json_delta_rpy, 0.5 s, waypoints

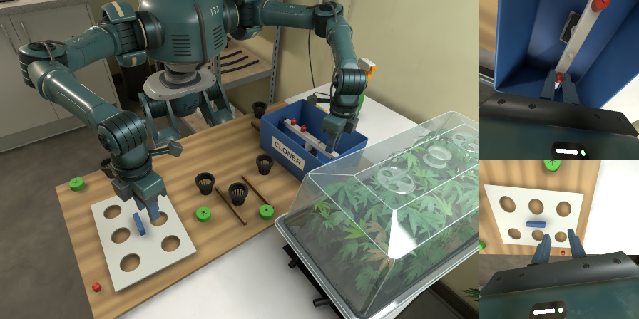R 569 -355 163, 0 0 -100, 96 28 0, 34. L 590 181 117, 0 1 -100, -28 96 1, 15. Base. Camera 1003 -400 681, -61 39 -68, 53 85 1

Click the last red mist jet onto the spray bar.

{"right": {"position": {"x": 15.1, "y": -76.3, "z": -37.1}, "rotation": {"roll": -9.2, "pitch": -2.8, "yaw": 0.2}, "grip": 0.27}, "left": {"position": {"x": -0.8, "y": 0.0, "z": 6.0}, "rotation": {"roll": 0.7, "pitch": 0.2, "yaw": -0.3}, "grip": 0.25}, "base": {"forward": -0.2, "left": 0.4, "turn_left": 0.0}}
